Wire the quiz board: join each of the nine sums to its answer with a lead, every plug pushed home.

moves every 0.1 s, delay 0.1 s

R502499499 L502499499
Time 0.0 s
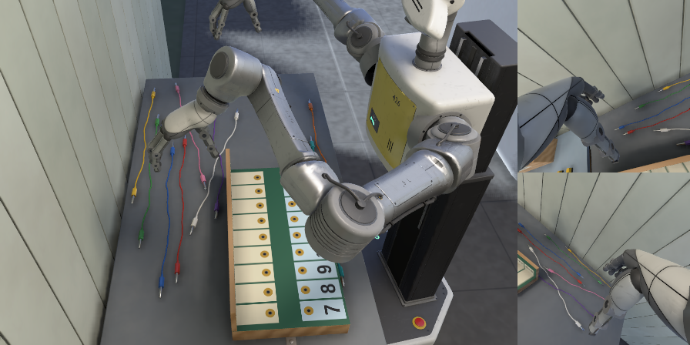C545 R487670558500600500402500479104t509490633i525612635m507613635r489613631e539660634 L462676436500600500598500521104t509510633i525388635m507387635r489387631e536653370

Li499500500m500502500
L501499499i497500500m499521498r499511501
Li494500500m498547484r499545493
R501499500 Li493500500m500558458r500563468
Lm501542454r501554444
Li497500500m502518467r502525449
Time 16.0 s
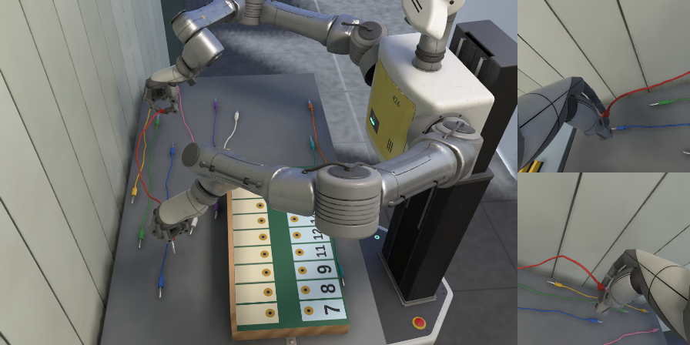C545 R433706508487599488403490521002t518537622i519563624m507549569r489546561e493669590 L450722420482598507588513545001t518460622i518435624m507452570r489455562e540642370

R493500454484503503500t500507498i501493497r500500499 L504476496515495507500t500496498
R493501453483503503500t500508498i501492497 L504477495515495507500t500496499
R492501452483502503500t500509497i501491496 L505480493515495508500t500496499
R492501452483502503500t501509497e492522471 L506483492515495508500
R492501452483503503500t501510497i502490496e493524470 L508487489515495507500
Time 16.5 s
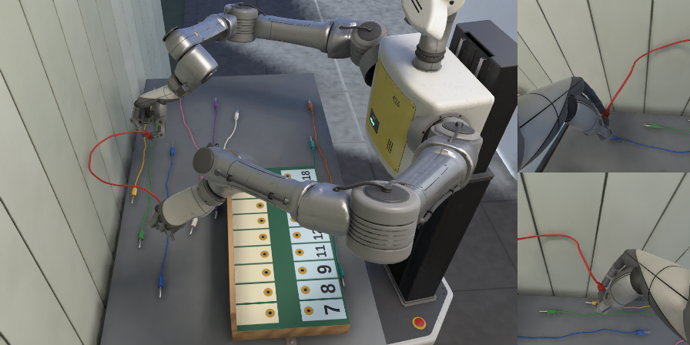C545 R428706481482590460404493528001t518538622i519562624m507549568r489546561e488678575 L451710418467589531582510557001t518460622i518435624m507452570r489455562e552642360

R492502454483503504500t501510497 L510491485515495507500
R492502454484503504500t501510497 L511495482515495507500t500496499
R493500455484503503500t501510496 L512497481514495507500t500496499
R494501461486502503500t501510496 L511500483512496506500t500496499
R495501469489502503500t501510496 L509500486510497505500t500496499
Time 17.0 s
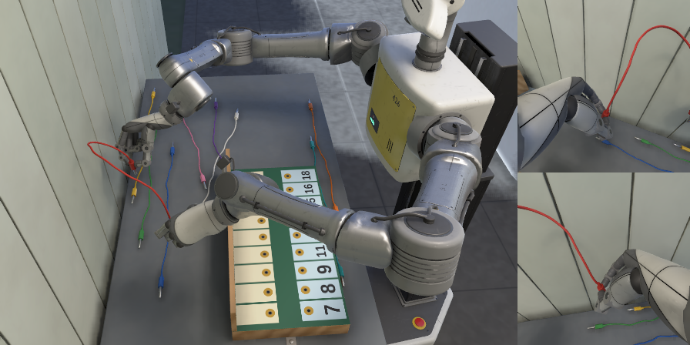C545 R422706455475573436406498534001t518538622i519562624m507549568r489546561e485687559 L455706409453573550575503566001t518460622i518435624m507452570r489455562e566648350

R497501479492502502500t501510496 L507500491507497504500e511505494
R498501486494501501500t501510496 L505500494505498503500e506503497
R499500494496500501500t500508497i501492496
Rt500505498i500495497
Rt500504499i500496498m500500501
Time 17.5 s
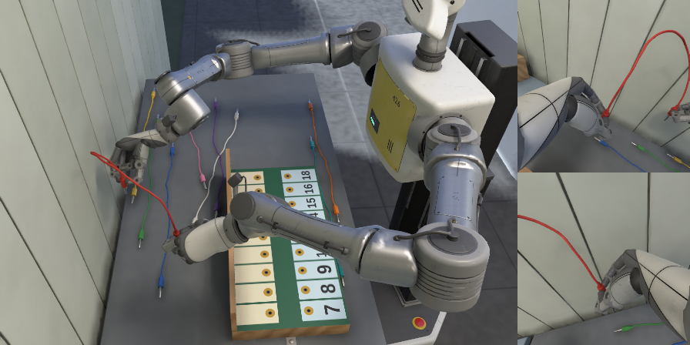C545 R420706445473564429407500536001t518538622i519562624m507549568r489546561e485690554 L457706405448565555572500569000t518460622i518435624m507452570r489455562e570649348

Rr500500501
Rm500500502
Rt500505498r500500502
R501499502
R501499503 L500499503
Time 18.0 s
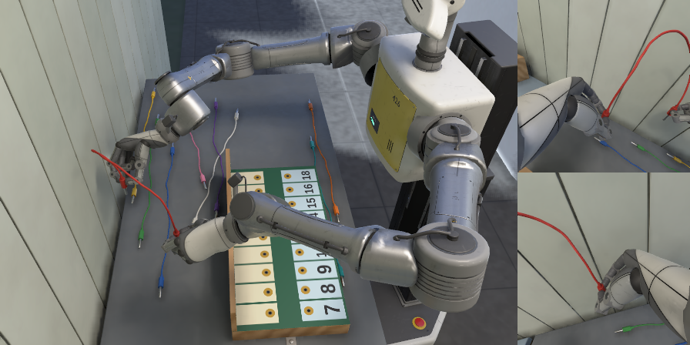C545 R420706445472564429407500536002t518538622i519563624m507548570r489546562e485690554 L457706405448565555572500569000t518460622i518435624m507452570r489455562e570649348

R501499503
hold
hold
hold
B496502501
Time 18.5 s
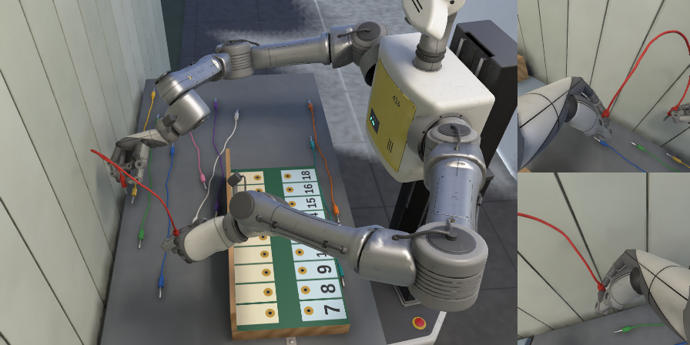C545 R420706445472564429407500536002t518538622i519563624m507549570r489546563e485690554 L457706406448565555572500569000t518460622i518435624m507452570r489455562e570649348

B488507504
B478513508
B468518512
L505497499 B459522515
B453526517
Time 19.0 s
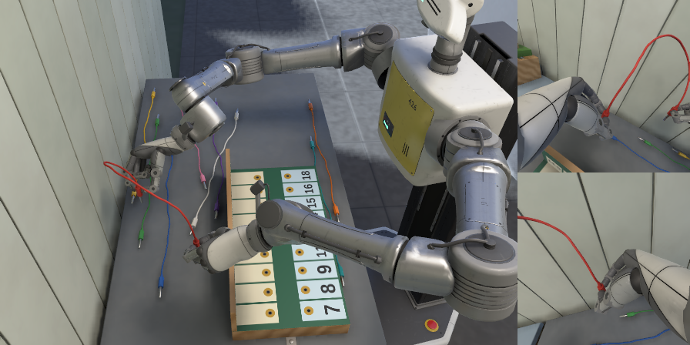C545 R437706434475564428406500533002t518538622i519563624m507549570r489546563e498690545 L475706396446565553570500571000t518460622i518435624m507452570r489455562e590649342

R501499501 B448529519
Lt500496498 B445531520
Lt500496498 B443532520
Lt500496498 B443531520
Lt500496499 B445530520
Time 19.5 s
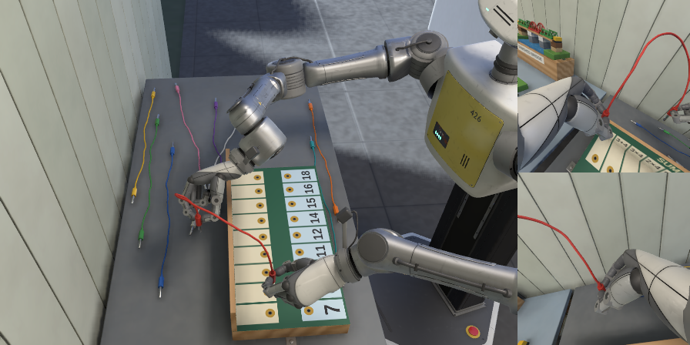C545 R475706412480564426403500526002t518538622i519563624m507549570r489546563e528690527 L516706376442565549564500576001t518460622i518435624m507452570r489455562e635649331

Lt500496499 B450528519
Lt499496499 B456524516
Lt500496499 B464520513
L498500503500500500500t499496499 B473516510
Rt500504499i501495498m500499501 Lt499496499 B483510506
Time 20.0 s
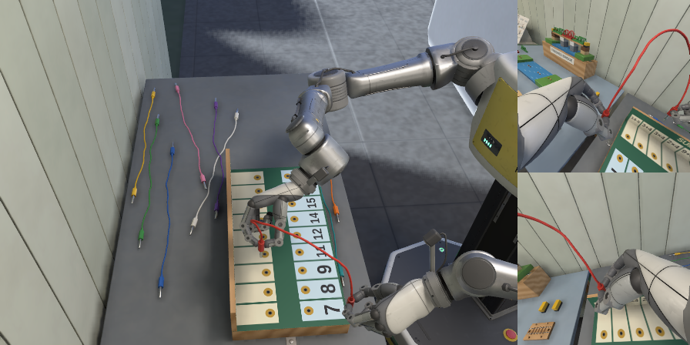C545 R505706397484564425402500520002t518538622i519563624m507549570r489546563e551690515 L548706364439565546560500580001t518460622i518435624m507452570r489455562e668649325

Rt500504499 L499500501t499496499 B492504503
Rt500504498 Lt499496498
Rt500505498 Lt499496498
Rt500505498 Lt499496498
Rt500505499 Lt499496499
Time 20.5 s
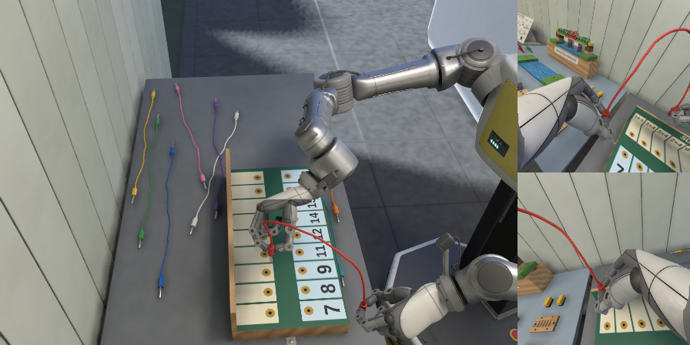C545 R507707396485564425402500520001t518538622i519563624m507547571r489546563e553690514 L549707363439565546560500580001t518460622i518435624m507452570r489455562e671649325

Rt500505499 Lt499496499
Rt500505499 Lt499496499
Rt500505498 Lt499496499
Rt500505498 Lt499496499
Rt500504498 Lt499496499
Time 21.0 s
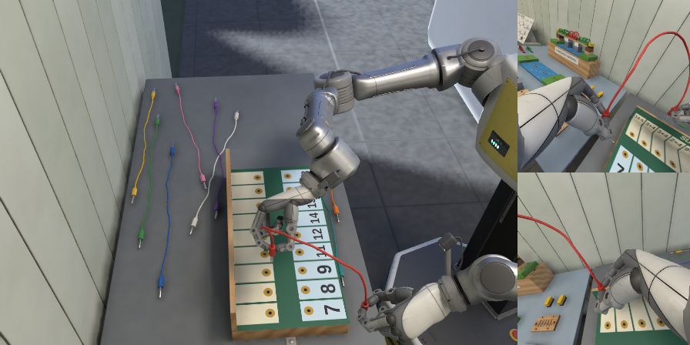C545 R507706396485564425402500520001t518538622i519563624m507547571r489546563e553690514 L550706363439565546560500580001t518460622i518435624m507452570r489455562e671649325

Rt500504499 Lt499496498
Rt500505499 Lt499496498
Rt500505499 Lt499496499
Rt500505498 Lt499496499
R501500502t500505498 Lt499496499
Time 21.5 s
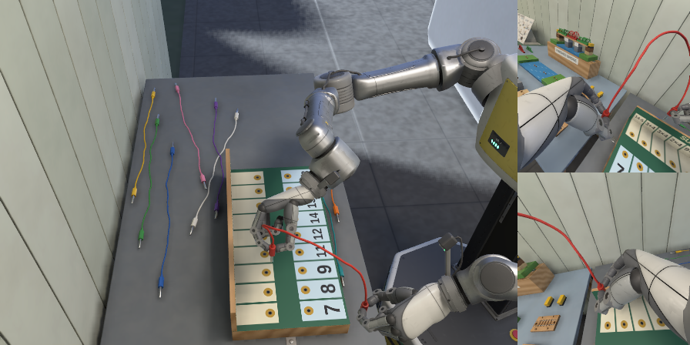C545 R507706396485564425402500520001t518538622i519563624m507547571r489546563e553690514 L550706363439565546560500580001t518460622i518435624m507452570r489455562e671649325

R501505501t500505498 L501503501t499496499
R500512501t500504498 L501508501t499496499
R500520501t500504498 L500515501t499496498
R500528501t500505499 L500521501t499496498
R499537500t500505499 L499526501t499496498
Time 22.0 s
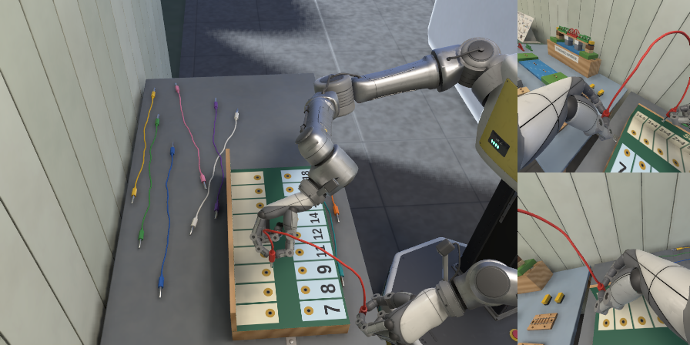C545 R507715395485564425402500520001t518537622i519563624m507547571r489546563e554695514 L550713362439565546560500580000t518460622i518435624m507452570r489455562e670653324

R499542499t500505499 L498530501t499496499
R500541496t500505498 L497530501t499496499
R501537492t500505498 L496527501500500501500t499496499
R502527489t500505498 L495522500t499496499e488514501
R502518487t500506498m500501499 L495516500t499496499
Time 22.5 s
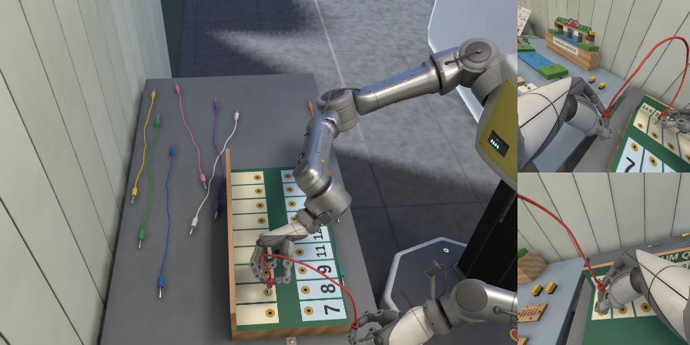C545 R507736391485564425402500519001t518538622i519563624m507547571r489546563e557705510 L548728362439564546560500580001t518460622i518435624m507452570r489455562e665662324

R502510489t500504499r500500499 L495509501t499496499
R502505491t500504499 L495505501t499496498
R502502494t500504499 L496503501t499496498
R501500497t500505498 L498501501t499496499
R500499499t500505498r500500501 Lt499496499
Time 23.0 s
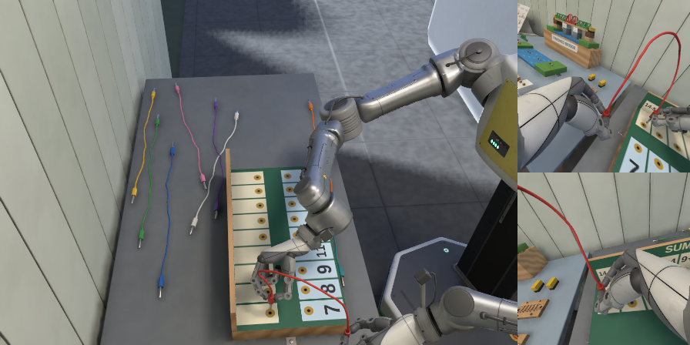C545 R507740386485564425402500520002t518538622i519563624m507548570r489546562e558706505 L545732362439564546560500580001t518460622i518435624m507452570r489455562e662665324

R501499500t500505498 L500499502t499496499
Rt499505499 Lt499496499
R501499501t499504499m500499501 Lt499496499
Rt499505499 Lt499496499
Rt500505498 Lt499496498
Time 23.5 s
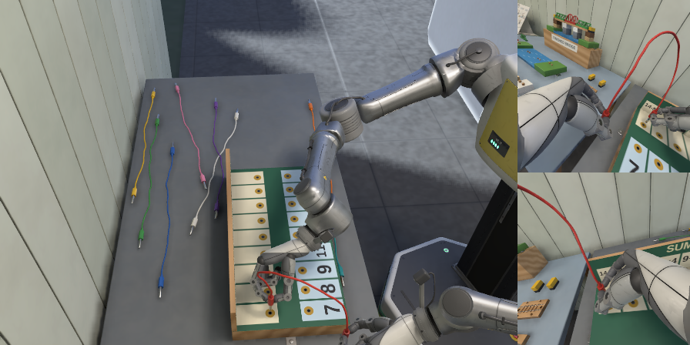C545 R507740386485564425402500520001t518538622i519563624m507548570r489546563e559706505 L545732362439564546560500580001t518460622i518435624m507452570r489455562e662665325

Rt500505498 Lt499496498
Rt499505498 Lt499496498
Rt499505498 Lt499497499
Rt499505499 Lt499496499
R501501502499500500500t499505499m500501499r500500499 Lt499496499
R501504502498500499500t499505498 Lt499496499
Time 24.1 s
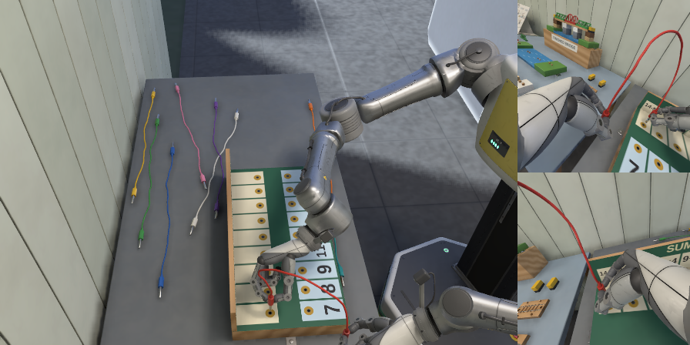C545 R507740386485564425402500520001t518538622i519563624m507547571r489546563e559707505 L545732362439564546560500580001t518460622i518435624m507452570r489455562e662665325

R500505502498500499500t499505498i501494498 Lt499496499
R500504502498500499500t499505498m500500499 Lt499496499
R501503501t499505498 Lt499496499
R501502501t499506498 Lt499496498
R501503502t499506498 Lt499496498
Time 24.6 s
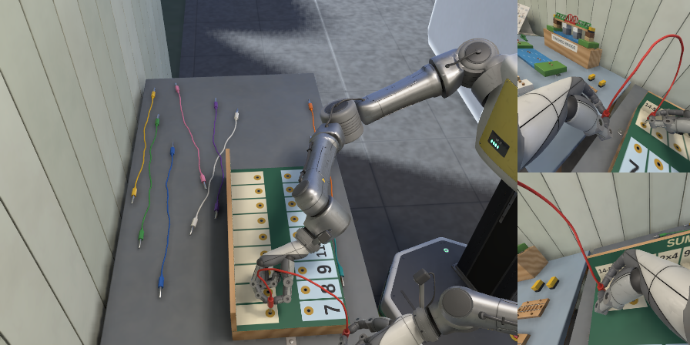C545 R507742386486562423402502520002t518537622i519562624m507548569r489546562e559709505 L545732362439564546560500580001t518460622i518435624m507452570r489455562e662665325

R501504502t499506498 Lt499496498
R501504502t499506498 Lt499496499
R500503501t499506498 Lt499496499
R500502501t499506498 Lt499496499
Rt499506498 Lt499496499
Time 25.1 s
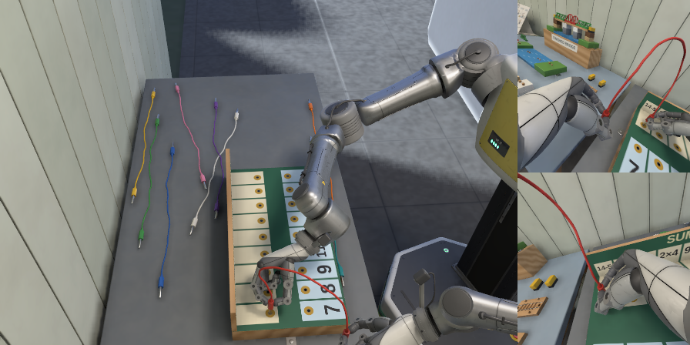C545 R507745386486562423402502520002t518537622i519562624m507548569r489546562e560710505 L545732362439564546560500580001t518460622i518435624m507452570r489455562e662665325

Rt499506498 Lt499496499
Rt499506498 Lt498496499
Rt499506498 Lt498496498
Rt499506498 Lt498496498
R501499501t499506498 Lt498496498
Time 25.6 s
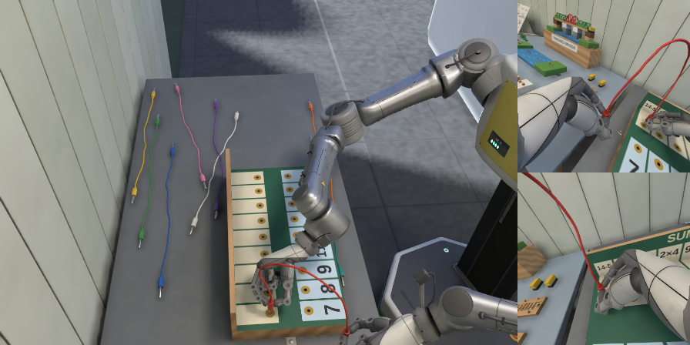C545 R507745386486562423402502520002t518537622i519562624m507548569r489546562e560710505 L545732362439564546560500580000t518460622i518435624m507452570r489455562e662665325

Rt499506498 Lt498496499
Rt499506498 Lt498496499
Rt499506498 Lt498496499
Rt499506498 Lt498496499
R501500502t499508497i501493496 Lt498496499
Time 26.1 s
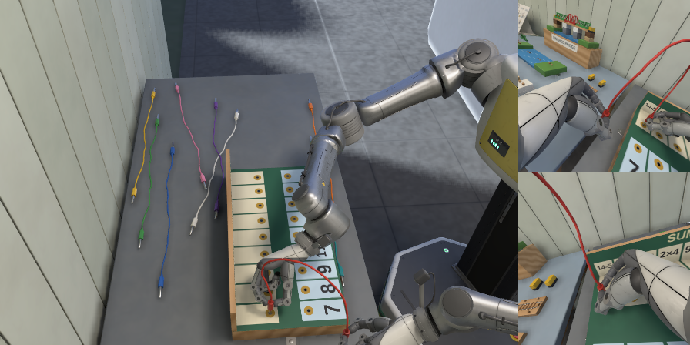C545 R507745386486562423402502520002t518537622i519562624m507548569r489546562e560710505 L545732362439564546560500580001t518460622i518435624m507452570r489455562e662665325

R501502501t500510497i502491495r500500499 Lt498496499
R500503501t500510496m500500499 Lt498496498
R499502501t500510497i502491496 Lt498496498
R500502502t500510497 Lt498496498
R501503501t500512496i501489495 L500499501t498496499
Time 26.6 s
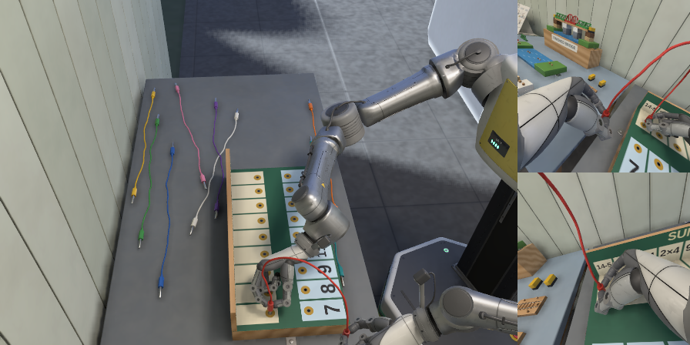C545 R507746386486562423402502520001t518538622i520562624m507548568r489546561e560710505 L545732362438564546560500580001t518460622i518435624m507452570r489455562e662665325

R502503501t500514495i501487494e503506497 Lt498496499
R501503501t500517493i502485492 Lt498496499
R500503501t501519492i503483491 Lt498496499
Rt501521491i504481489 Lt498496499
Rt501522491 Lt498496498
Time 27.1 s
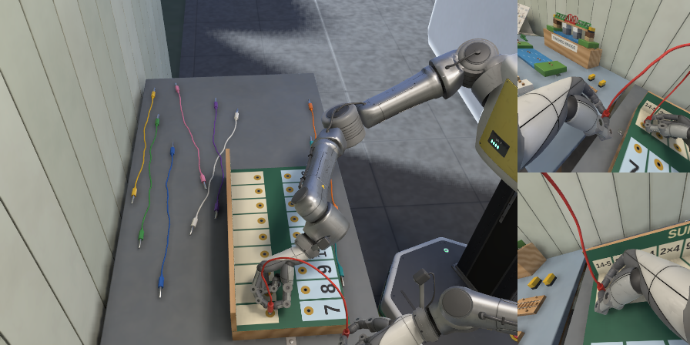C545 R507748386486562423402502520001t518538622i521561624m507548568r489546561e561712505 L545732362439564546560500580001t518460622i518435624m507452570r489455562e662665325

Rt501522491 Lt498496498
Rt501521491i502482490r500501499 Lt498496498
Rt501515494i502488494m500501499 Lt498496499
Rt501515494 Lt498496499
Rt501517493i501486493 Lt498496499
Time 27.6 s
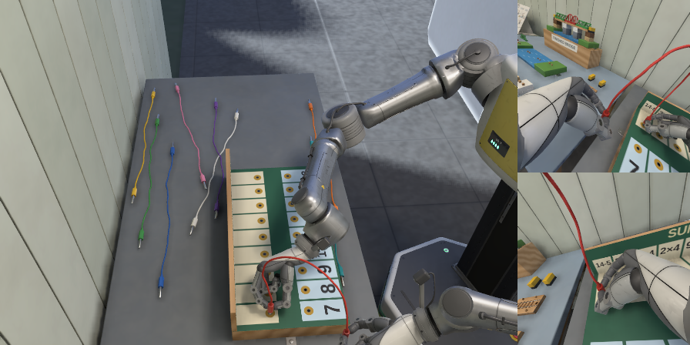C545 R507748386486562423402502520001t518538622i520561624m507549567r489547560e561712505 L545732362439564546560500580001t518460622i518435624m507452570r489455562e662665325

Rt501519492i502484491 Lt498496499
Rt503528486i504476484m500499501r500499501 Lt498496499
Rt504533482i506471479 Lt498496498
R500501501t503529485i505475483r499500500 Lt498496498
R500503500t503527486i505477485m500501499 Lt498496498
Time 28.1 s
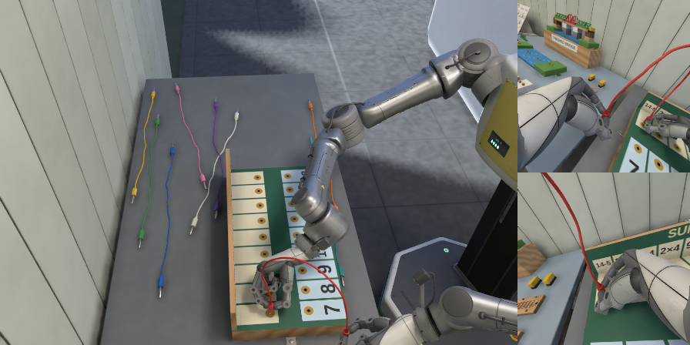C545 R507748386486562423402502520001t518538622i519561624m507548568r489546561e561712505 L545732362439564546560500580001t518460622i518435624m507452570r489455562e662665325

R501506500t502523489i504480488r500501499 Lt498496499
R501509500t503527486i505477485 Lt498496499
R500511500t503531484i506473482 Lt498496499i501505498
R500513500t504534482i507470479m500500501 Lt498496499
R500514499t505537479i508468475 Lt498496499
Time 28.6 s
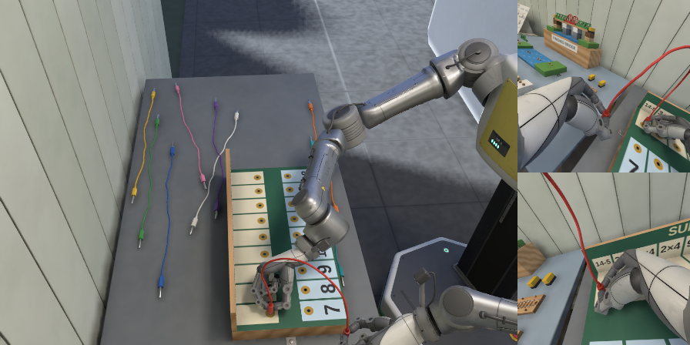C545 R507750386486562423402502520001t518538622i519561624m507549567r489547560e561713504 L545732362438564546560500580001t518460622i518435624m507452570r489455562e662665325

R500514499t505538477i508466473 Lt498496498i501504498
R500512498t505538478 Lt498496498
Rt505537479i508465472 Lt498496498
Rt505536479 Lt498496498
R499511499t505536479 Lt498496499
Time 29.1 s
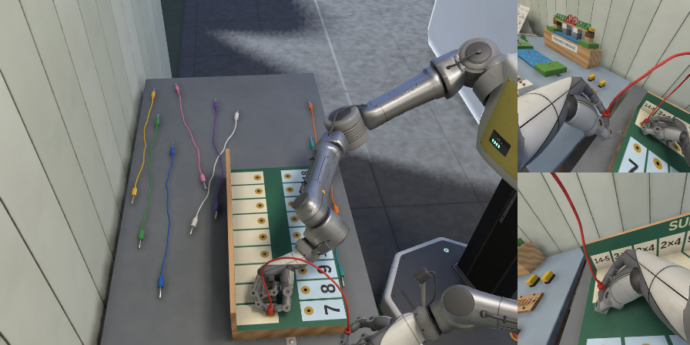C545 R507752386486562423402502519001t518539621i519563623m507549568r489547560e562714504 L545732362438564546560500580001t518461622i519435624m507452570r489455562e662665325

Rt505536480 Lt498496499
Rt505536480 Lt498496499
R499508500t502519492i504479489 L502498501500500499500t498496499
R500503501t500499500i500499500 L506494502500499497500t498496499
R501501501i500501500 L509492504500499494500t498496498
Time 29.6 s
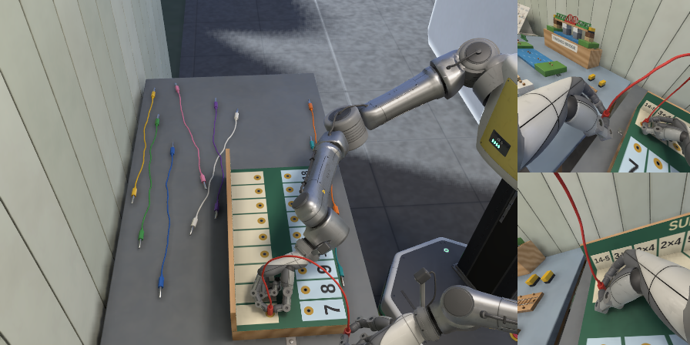C545 R507752386486562423402502519001t518539621i519563623m507549568r489547560e562714504 L546732362439565546560499580001t518461622i519435624m507452570r489455562e662664325

L508492508500499491500t498496498
R503498504t500499500i500502500 L504493512500498488500t498495498
R503496509 L500496514500497484500t499494498i501505498
R503492516t499496500i500504500 L496498518500497482500t499493498i501506497m500499499r500499499
R503487524t499496500m500499503r500499503 L493499521500496482500t499492498i501507497m500499498
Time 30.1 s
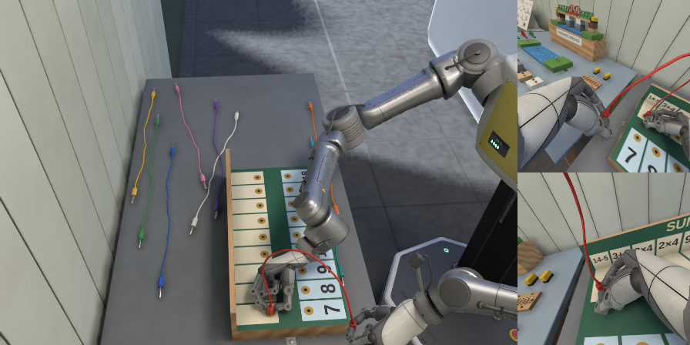C545 R508751388486563423402502520004t518537621i519565623m507549568r489547560e561714508 L548730367453577543554487583000t518461622i519435624m507452570r489455562e655654329

R503482530500498500500t499496501i499504501m500499506r500497506 L491501529499494483500t499492497i501508496r500499498e457490522
R501475534501497500500t499497501i499502500m500500506r500497508 L489503539498492485500t499491497i502509496e449492529
R498473538502496500500m500500507r500498507 L487504548497491491500t499491496e447496534
R496477542503494500500m500499506r500499505 L486506552495490498500t499491496
R495484546503494500500t500499500r500500503 L487506551494489505500t499491496i501509496
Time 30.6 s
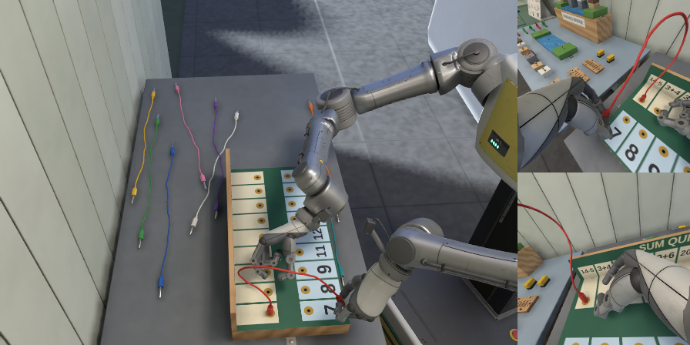C545 R508740406489564424401501516011t517532622i518570623m507548576r489544568e556707529 L543732386467587536538478590000t518460622i520436623m507451568r489453560e630650345

R495490548503494500500r500500502 L490506546495490511500t499491497
R495496549503493500500m500500502 L493505539496492516500t499491497
R495499549503493500500 L495505532496493518500t498494498i500506498m500500499
R495500547502494500500 L495505527497494517500t498495498i500505498
R495500542502495500500 L493506523498494516500t499494498i501506498
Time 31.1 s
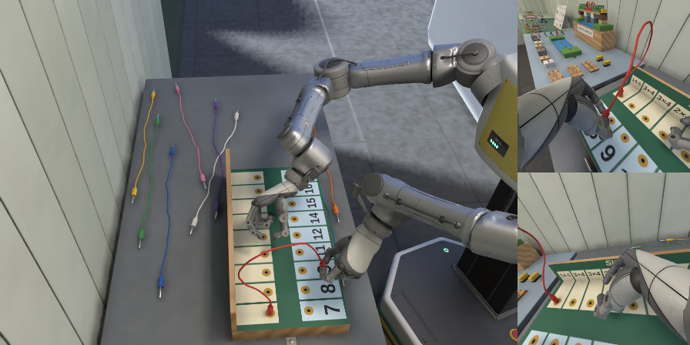C545 R506737432497568427400500505011t517531622i518570623m507547580r489544571e558699554 L537735407442579522526493596000t518460622i519436624m507451568r489453560e614655361

R496500536502496500500 L491507519498495514500t499493498i502508497
R497501529502497500500 L489507514498497511500t498493498i501506498
R498500521501497500500 L489507508499498507500t499494498
R499499514501498500500 L490506502500499505500t498496498i500504498m500500501r500500501
R500499509 L492504499t499496498m500500502
